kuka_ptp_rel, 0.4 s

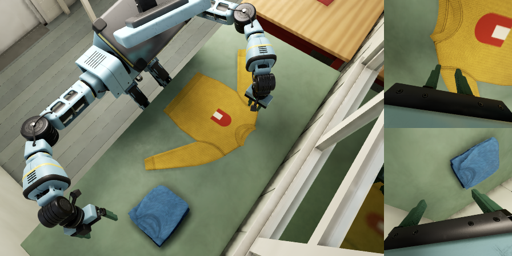R joints 41 100 -4 69 109 -79 3, 447 -706 196, 39 6 -92, 38 90 21, 110. L joints 131 13 -105 63 -76 83 -44, 629 93 80, 0 0 -100, -100 2 0, 35. Torso joints 342. Base. Camera 742 -501 1180, -24 28 -93, 80 59 -3

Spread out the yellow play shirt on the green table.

R: PTP_REL {A1 17.35, A2 -14.52, A3 -12.25, A4 3.55, A5 -5.70, A6 2.08, A7 -7.21}
